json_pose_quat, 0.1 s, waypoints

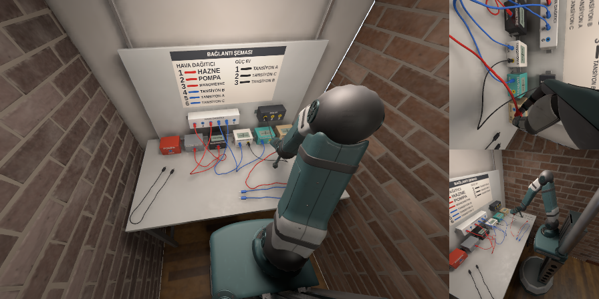R 511 -211 178, 19 -63 -75, 94 34 -5, 3, tips 16 32 124, 16 55 126, 6 45 63. Base. Head -7 50. Camera 16 164 811, 64 -8 -77, -12 -99 0
{"arm": {"position": [0.511, -0.211, 0.178], "rotation": [0.275, 0.532, 0.770, -0.220], "gripper": 0.003, "thumb": [0.016, 0.032, 0.124], "index": [0.016, 0.055, 0.126], "middle": [0.006, 0.045, 0.063]}, "base": [0.000, 0.000, 0.000], "head": [-0.119, 0.874]}

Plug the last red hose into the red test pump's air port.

{"arm": {"position": [0.527, -0.133, 0.216], "rotation": [0.289, 0.464, 0.812, -0.202], "gripper": 0.000, "thumb": [0.018, 0.053, 0.116], "index": [0.020, 0.034, 0.116]}, "base": [0.000, 0.000, 0.001], "head": [-0.124, 0.884]}
